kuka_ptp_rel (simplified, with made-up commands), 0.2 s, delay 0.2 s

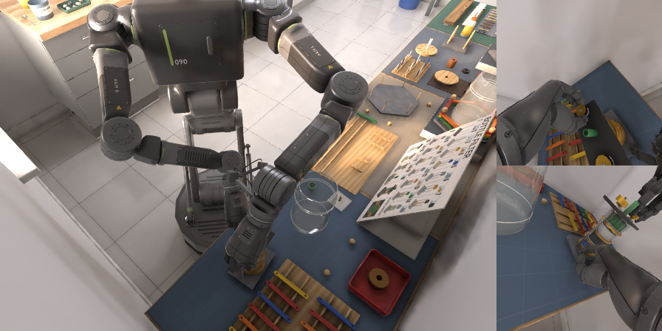R joints 67 -1 -116 83 -165 71 -71, 437 107 10, 20 3 -98, 97 14 20, 0, tips 32 78 95, 29 110 121, 6 40 64, -10 37 59, -22 37 54. L joints 78 30 -87 77 77 -48 5, 588 89 170, 0 1 -100, -74 68 0, 18, tips 15 -31 124, 24 -64 125, 6 -64 125, -10 -41 58, -21 -40 53. Torso joints 378. Base. Camera 865 93 893, -61 4 -79, 9 100 -2

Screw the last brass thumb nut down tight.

L: PTP_REL {A1 -0.63, A2 -5.30, A3 4.47, A4 -12.17, A5 8.91, A6 -10.98, A7 -25.35}
L: GRIP(3.1)
